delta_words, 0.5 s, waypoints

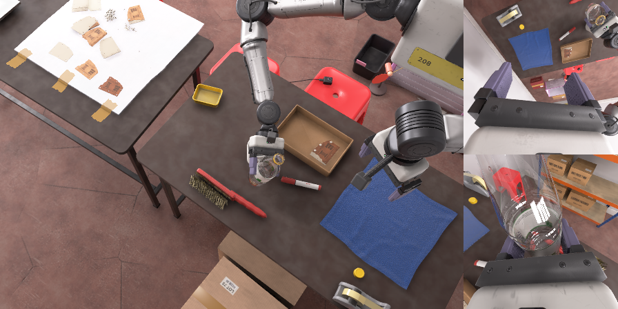R 97 1168 507, -8 37 -92, -97 -25 -2, 60. L 302 779 338, -1 100 0, -43 -1 90, 94. Camera 1359, 0 90 43, 100 0 0

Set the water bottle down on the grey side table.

R right 85 down 12 near 140 tipnear 3 ccw 9 tipright 8 close 3 L right 0
